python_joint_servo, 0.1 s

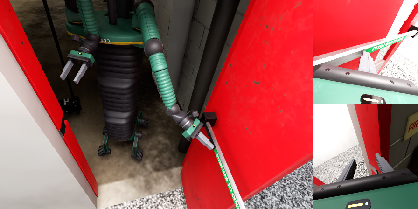R joints -33 44 5 141 47 -74 1, 500 -84 1221, 91 -16 -37, -18 -98 0, 60. L joints 15 101 -23 50 62 -34 -13, 634 620 1002, 49 79 -38, 85 -52 0, 0. Torso joints 930. Base. Camera 1085 335 1691, -71 -1 -70, -8 99 8
right.servo_j([-0.574, 0.762, 0.092, 2.461, 0.815, -1.293, 0.014])
right.gripper.move(0.060)
left.servo_j([0.257, 1.758, -0.395, 0.877, 1.088, -0.592, -0.227])
left.gripper.move(0.000)
torso.move(0.930)
base.move(0.000, 0.000, 0.000)

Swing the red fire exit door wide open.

right.servo_j([-0.578, 0.761, 0.094, 2.464, 0.821, -1.296, 0.013])
left.servo_j([0.287, 1.776, -0.391, 0.833, 1.139, -0.594, -0.286])
